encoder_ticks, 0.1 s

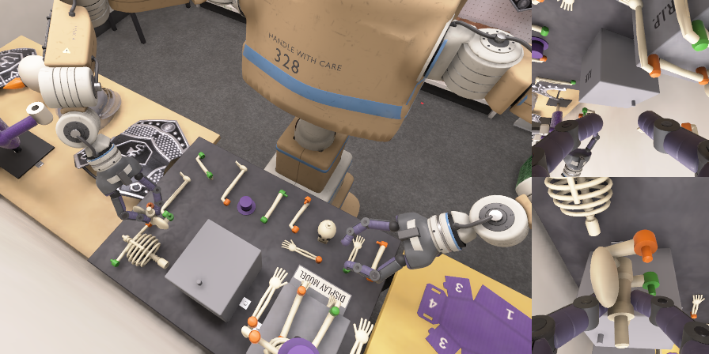R joints 102 35 -116 82 -42 24 -25, 500 -182 177, 13 50 -86, -99 16 -6, 9, tips 0 -13 146, 0 13 147. L joints 87 81 -87 131 -40 7 -6, 378 236 257, 40 -66 -64, 85 52 0, 28, tips 0 22 146, 0 -22 146. Torso joints 524. Base. Camera 610 195 832, -43 -27 -86, -52 85 0
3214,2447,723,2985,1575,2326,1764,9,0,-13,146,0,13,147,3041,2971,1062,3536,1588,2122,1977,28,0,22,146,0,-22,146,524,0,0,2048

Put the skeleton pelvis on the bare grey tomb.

3220,2344,748,2872,1556,2358,1803,0,0,-1,140,0,-7,138,3042,2971,1062,3536,1589,2123,1977,28,0,23,146,0,-22,147,524,0,0,2048
